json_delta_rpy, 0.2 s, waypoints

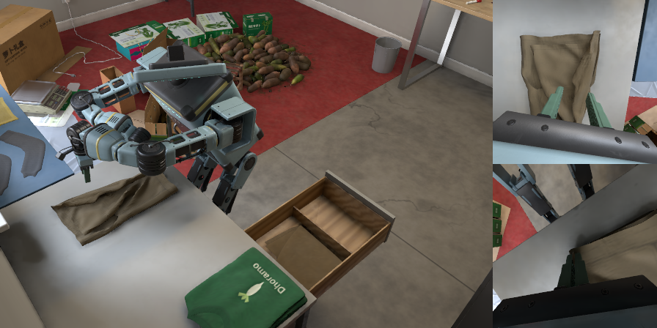R 242 -40 205, -24 1 -97, 32 95 -7, 3. L 541 -52 345, 11 -3 -99, -24 -97 0, 44. Base. Camera 913 1281 1558, -50 -54 -68, -75 66 2

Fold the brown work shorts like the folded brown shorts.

{"right": {"position": {"x": -0.6, "y": 0.0, "z": 0.4}, "rotation": {"roll": 0.2, "pitch": -0.1, "yaw": -0.1}, "grip": 0.00}, "left": {"position": {"x": -45.8, "y": -8.0, "z": -86.0}, "rotation": {"roll": 0.4, "pitch": 1.3, "yaw": 8.5}}, "base": {"forward": 0.0, "left": 0.2, "turn_left": 0.0}}
